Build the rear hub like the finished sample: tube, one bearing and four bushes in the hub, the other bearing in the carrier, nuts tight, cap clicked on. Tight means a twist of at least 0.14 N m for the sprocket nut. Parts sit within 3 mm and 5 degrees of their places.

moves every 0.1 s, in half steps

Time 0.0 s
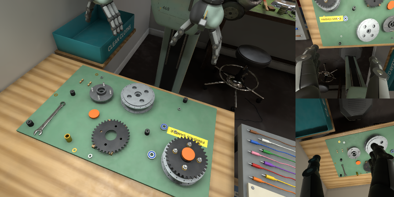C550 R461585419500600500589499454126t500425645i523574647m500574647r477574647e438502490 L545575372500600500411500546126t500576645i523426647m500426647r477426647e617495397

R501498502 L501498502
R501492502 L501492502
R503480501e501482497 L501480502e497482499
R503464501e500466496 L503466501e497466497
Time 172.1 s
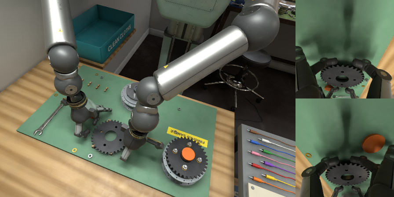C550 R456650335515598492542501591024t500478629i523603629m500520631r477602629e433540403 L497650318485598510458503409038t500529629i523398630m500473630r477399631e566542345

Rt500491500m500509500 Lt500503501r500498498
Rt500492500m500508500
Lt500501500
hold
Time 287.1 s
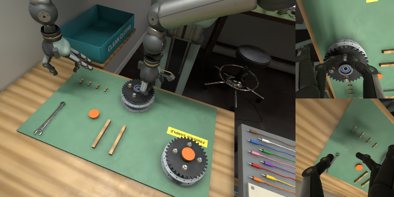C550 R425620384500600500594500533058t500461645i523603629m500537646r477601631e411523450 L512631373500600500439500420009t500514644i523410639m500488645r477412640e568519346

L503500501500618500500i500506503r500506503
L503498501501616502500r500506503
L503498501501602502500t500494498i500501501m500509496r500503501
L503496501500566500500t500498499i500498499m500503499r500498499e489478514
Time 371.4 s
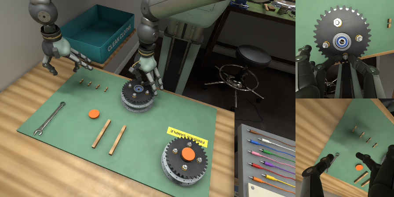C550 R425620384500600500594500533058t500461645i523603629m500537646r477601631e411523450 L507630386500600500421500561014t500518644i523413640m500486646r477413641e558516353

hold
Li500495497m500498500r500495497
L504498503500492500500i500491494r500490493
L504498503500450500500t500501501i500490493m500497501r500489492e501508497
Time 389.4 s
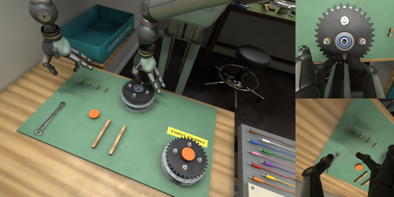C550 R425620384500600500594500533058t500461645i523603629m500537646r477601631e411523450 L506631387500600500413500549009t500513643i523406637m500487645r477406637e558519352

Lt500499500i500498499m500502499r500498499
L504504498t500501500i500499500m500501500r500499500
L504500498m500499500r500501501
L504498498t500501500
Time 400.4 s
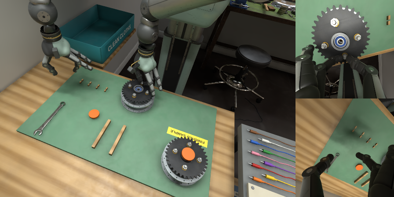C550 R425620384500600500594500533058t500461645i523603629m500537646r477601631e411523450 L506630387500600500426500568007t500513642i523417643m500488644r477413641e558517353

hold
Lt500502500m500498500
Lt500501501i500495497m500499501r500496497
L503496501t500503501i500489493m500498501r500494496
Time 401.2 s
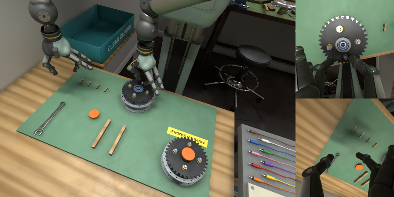C550 R425620384500600500594500533058t500461645i523603629m500537646r477601631e411523450 L504625382500600500421500561019t500519644i523399631m500483647r477407637e560514353

L468496424500462500500m500499500
L469508426500464500500i500499499
L479516448498476501500r500496496
L491518473498486501500r500496496
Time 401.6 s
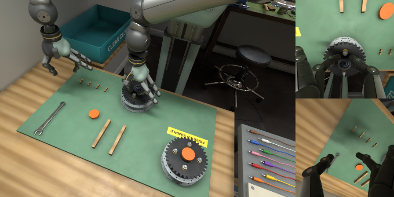C550 R425620384500600500594500533058t500461645i523603629m500537646r477601631e411523450 L498628368500600500409500543020t500520645i523399630m500482647r477403634e560517351

L498510492
Li500498498r500494495
hold
Lr500494494
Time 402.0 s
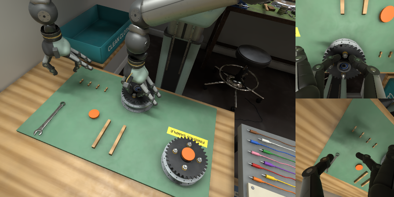C550 R425620384500600500594500533058t500461645i523603629m500537646r477601631e411523450 L498628368500600500409500541020t500520645i523399631m500482647r477399631e560518351

Lr500497497
hold
Lr500498498
hold
L503500501500496500500
L503504501500474500500
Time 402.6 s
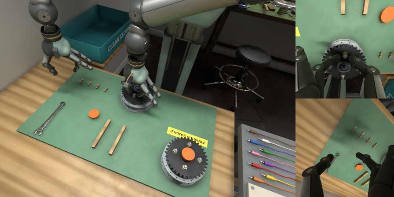C550 R425620384500600500594500533058t500461645i523603629m500537646r477601631e411523450 L498629368500600500408500538020t500520645i523399631m500482647r477400632e560519351

L502506499501448502500
L503504501501418502500e505526491
L503502501500398500500t500498500i500498498m500502500
L502504504500392500500t500498499i500499499m500503499
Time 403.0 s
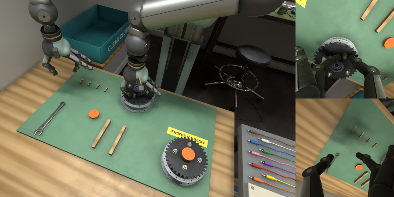C550 R425620384500600500594500533058t500461645i523603629m500537646r477601631e411523450 L498630367500600500403500475019t500519645i523399631m500483646r477400632e561524349

L502504504500400500500t500494498i500501501m500508497r500500499
L504502503500434500500t500497500i500498498m500502500r500497497
L504502503t500500501m500499501
L503500501500536500500t500498499i500499499m500503499r500497497
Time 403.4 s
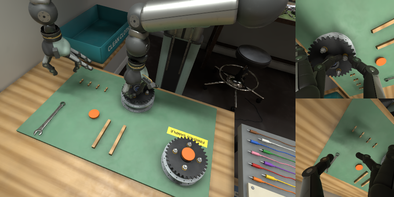C550 R425620384500600500594500533058t500461645i523603629m500537646r477601631e411523450 L498630367500600501419500442013t500517645i523400631m500487645r477402633e563529348

L501500502498590501500t500494497i500502502m500508497r500501500
L501500502498616501500t500492497i500506505m500511496r500504503
L503498501500620500500t500493498i500507505m500511496r500504503e486460516
L502498499500620500500i500507505r500503502
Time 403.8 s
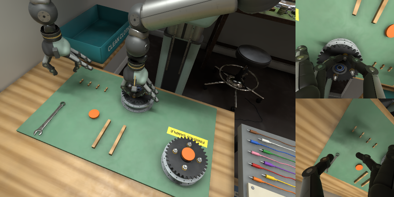C550 R425620384500600500594500533058t500461645i523603629m500537646r477601631e411523450 L498631367500600500402500521009t500515644i523407637m500489645r477409639e560523350

L502498499500620500500i500505504r500502501
L502498499500620500500t500493498i500507504m500511496
L502498499500618500500r500499499
L502498499501614502500e494484510
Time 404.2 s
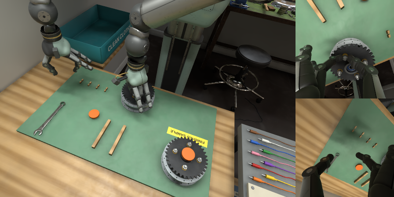C550 R425620384500600500594500533058t500461645i523603629m500537646r477601631e411523450 L498631367500600500454500589009t500515644i523414641m500489645r477415643e557515354

L502496499501604502500t500494498i500502501m500509497r500497498
L502496499500570500500t500498499i500499500m500503499r500498499
L503494501500524500500t500500499i500498499m500499500r500499499
L505494502500462500500t500500499
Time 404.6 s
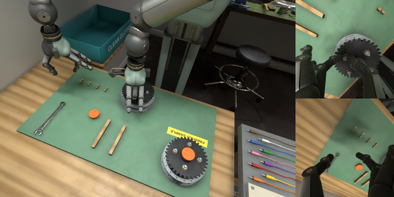C550 R425620384500600500594500533058t500461645i523603629m500537646r477601631e411523450 L498630367500600500489500599011t500516644i523413641m500488645r477416643e557512356

L505492502500408500500t500501500m500499500
L505496502500386500500t500501500m500499500r500502501
L504498503500384500500t500502500i500498499m500498500r500500501
L502500504500380500500
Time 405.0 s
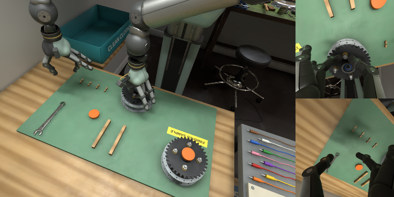C550 R425620384500600500594500533058t500461645i523603629m500537646r477601631e411523450 L498629367500600500419500559014t500517644i523412640m500486645r477416643e560519351

L502500504500382500500r500499500
L504500503500380500500i500493495m500498500r500490493
L504500503500382500500t500500501i500486489m500499501r500482487
L504502503499388498500t500499500i500488491m500502500r500485488
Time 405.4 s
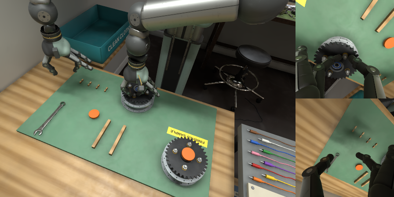C550 R425620384500600500594500533058t500461645i523603629m500537646r477601631e411523450 L498630367500600500403500474016t500518644i523402633m500484646r477404635e563527348

L501504502499402498500t500496499i500497498m500507498r500495496e497518499
L501504502498434501500t500498501i500497497m500501501r500496496
Lt500499500i500499499m500500501r500497498
L502500504500536500500t500497499i500499499m500505499r500500501
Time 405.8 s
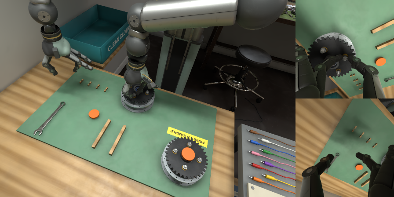C550 R425620384500600500594500533058t500461645i523603629m500537646r477601631e411523450 L498630367500600500419500442011t500516645i523400632m500488646r477398629e563530347

L502500504500590500500t500493497i500503502m500510496r500506505
L502500499500616500500t500492497i500506505m500511495r500506505
L502498499500620500500t500491497i500506505m500512495r500508506e486458516
L502498499500618500500i500504503r500504503
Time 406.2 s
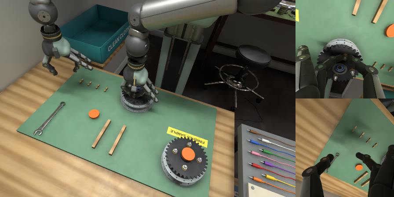C550 R425620384500600500594500533058t500461645i523603629m500537646r477601631e411523450 L498631367500600500402500522009t500515644i523407637m500489645r477409639e561523350

L502498499500618500500i500504503r500503502
L502498499501618502500
L502498499501618502500
L502496499500612500500e489480514
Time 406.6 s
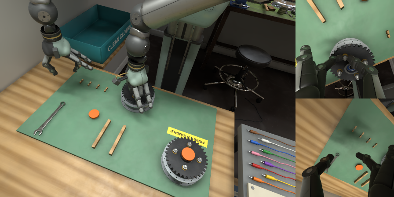C550 R425620384500600500594500533058t500461645i523603629m500537646r477601631e411523450 L498631367500600500454500589009t500515644i523410640m500489645r477413642e558516353

L502496499500604500500t500494498m500509497r500498499e493490508
L503496501500570500500t500498499m500503499r500499499
L503494501500524500500t500500499m500499500r500499500
L505492502500462500500t500501500
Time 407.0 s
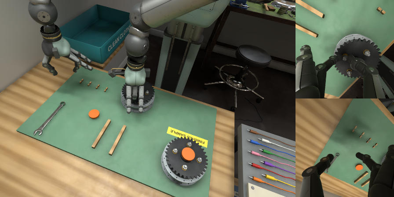C550 R425620384500600500594500533058t500461645i523603629m500537646r477601631e411523450 L498630367500600500489500599011t500516644i523410640m500488646r477412641e557513355

L505492502500408500500m500499500
L505496502500386500500t500501500m500499500
L504500503500382500500t500502500m500498500
L502500504500382500500
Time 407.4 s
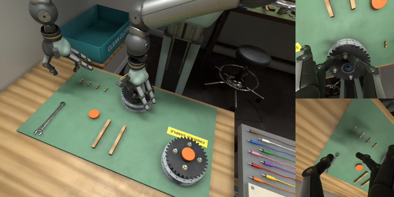C550 R425620384500600500594500533058t500461645i523603629m500537646r477601631e411523450 L498630367500600500419500558014t500517644i523410640m500486646r477414642e560520351

L502500504500384500500
L502500504500382500500i500494496m500498500r500493495
L504500503498384501500t500500501i500487489m500499501r500483487
L504502503498390501500t500498500i500488490m500503500r500485488e499524498
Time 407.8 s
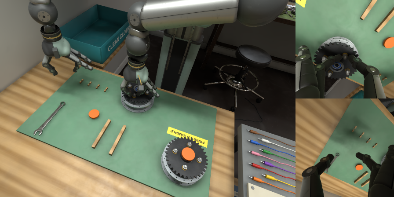C550 R425620384500600500594500533058t500461645i523603629m500537646r477601631e411523450 L498630367499600500403499475016t500518645i523405635m500485646r477405636e563528348

L502504504500400500500t500500501m500500501r500488490e496502502
L501502502500432500500t500497500m500502500
L503502501500474500500t500497499m500504499r500499499
L502502504500536500500t500493498i500499499m500509497r500504504
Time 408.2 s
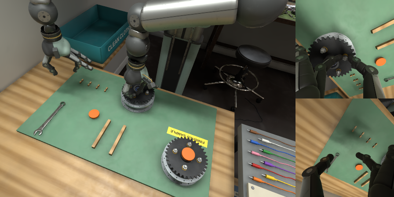C550 R425620384500600500594500533058t500461645i523603629m500537646r477601631e411523450 L498630367500600500419500442010t500516645i523401632m500488646r477398630e563529348

L501500502500590500500t500491496i500503502m500513494r500506505
L501498502500614500500i500506504m500512495r500506505
L503498501500620500500t500491497i500505504m500513495r500506505
L503498501500622500500t500492497i500503502r500506505e485458519
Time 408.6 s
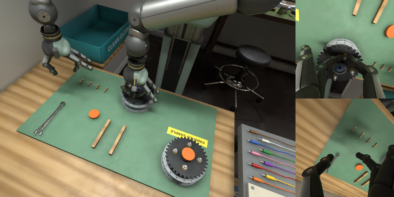C550 R425620384500600500594500533058t500461645i523603629m500537646r477601631e411523450 L498631367500600500402500522008t500515644i523410639m500489646r477405636e561523350

L503498501500620500500r500507505
L502498499500616500500i500501500
L502498499500616500500i500503502
L502498499501614502500i500505503m500512495r500503502e495488507
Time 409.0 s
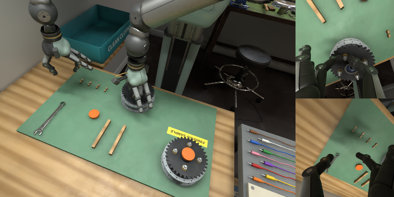C550 R425620384500600500594500533058t500461645i523603629m500537646r477601631e411523450 L498631367500600499455501589008t500515644i523412640m500489646r477411640e557515354

L503496501500602500500t500494498i500504502m500509496r500502501
L502494499500566500500t500498499i500500499m500503499r500501500
L503494501500524500500t500500499i500496498m500499500r500498499
L505494502500460500500t500501500
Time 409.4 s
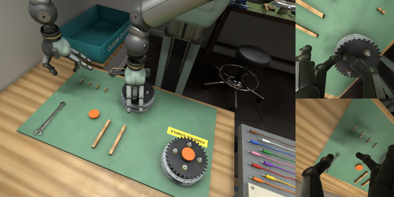C550 R425620384500600500594500533058t500461645i523603629m500537646r477601631e411523450 L498630367500600500489500599011t500516644i523411640m500488646r477411640e557512355

L505494502500410500500m500499500
L504504500501388502500t500501500m500499500
L504514503501388502500t500502500m500498500
L503512501500432500500t500503500
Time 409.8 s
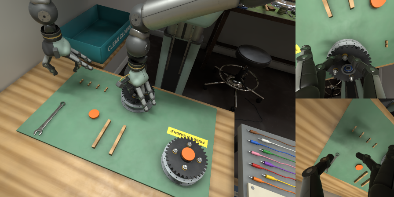C550 R425620384500600500594500533058t500461645i523603629m500537646r477601631e411523450 L498631367499600500423499564013t500517644i523411640m500486646r477411640e560520351

L503506501499476498500m500499500
Lm500498500
hold
L502504499500492500500t500503501
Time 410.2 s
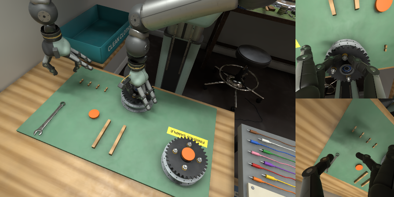C550 R425620384500600500594500533058t500461645i523603629m500537646r477601631e411523450 L498631368500600500419500559014t500517643i523411640m500485645r477411640e560521351

L503498501500452500500t500504501
L503490501498408501500
L502492504498388501500t500503501
L502496504500384500500t500501501i500487489m500499501r500487489
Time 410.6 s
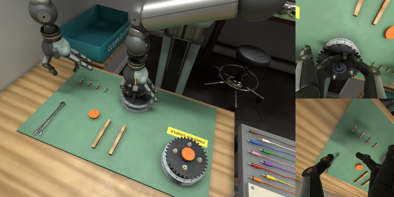C550 R425620384500600500594500533058t500461645i523603629m500537646r477601631e411523450 L498630367500600500400500496018t500520644i523410640m500485646r477410639e562526348

L504500503500388500500t500501501
L503502501500398500500t500497499i500490492m500504499r500490492e496508502
L501504502500434500500t500499500i500493494m500501500r500493494
Lt500496500m500502501
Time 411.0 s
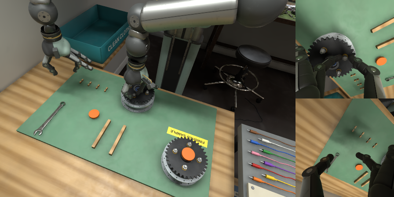C550 R425620384500600500594500533058t500461645i523603629m500537646r477601631e411523450 L498631367500600500420500439015t500519644i523400632m500487645r477400632e563529348

L502500504500536500500t500496500m500497501
L502500504500590500500t500496500e489472510
L503500501500614500500t500499499m500503499
L502500499500620500500t500495498i500501500m500511496r500501501
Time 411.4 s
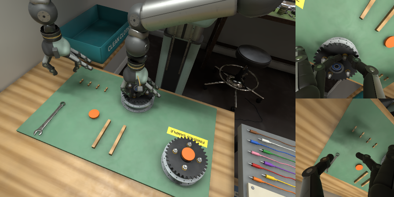C550 R425620384500600500594500533058t500461645i523603629m500537646r477601631e411523450 L498631367500600500400500499013t500516644i523400632m500486646r477400631e561524349

L503500501500620500500t500492497i500504503m500516494r500505504
L504498498500618500500i500506505m500513495r500507506
L502498499500620500500i500505504r500507506
L502498499500620500500i500503502r500506505
